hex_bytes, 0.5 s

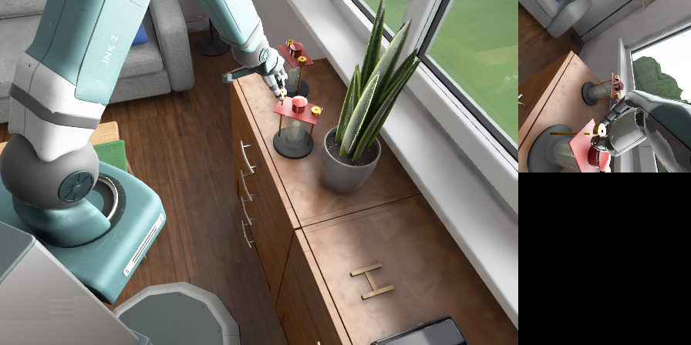R 80 624 732, 39 92 -8, 16 1 99, 10, tips 15 29 124, 16 63 126, 6 45 63. Base. Camera 810, 3 80 59, 100 -3 0

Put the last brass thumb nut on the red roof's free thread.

7F37EA80C8087F9804FFF7F47BC80E7F183D8148007F281E800800800
